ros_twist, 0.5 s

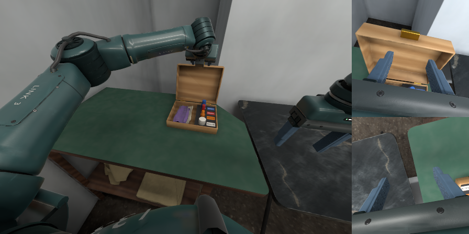R 358 -238 175, 9 0 -100, -1 100 0, 79. L 686 31 267, 84 -2 -54, -3 -100 -1, 59. Base. Head 13 39. Camera 113 19 407, 76 17 -63, 22 -98 0

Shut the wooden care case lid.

right_twist: {linear: {x: 0.000, y: 0.000, z: 0.000}, angular: {x: 0.00, y: 0.00, z: 0.00}}
right_gripper: {position: 0.079}
left_twist: {linear: {x: 0.041, y: 0.001, z: 0.020}, angular: {x: -0.01, y: -0.24, z: 0.01}}
left_gripper: {position: 0.059}
cmd_vel: {linear: {x: 0.000, y: 0.000}, angular: {z: 0.000}}
head: {pan: 0.00, tilt: 0.00}
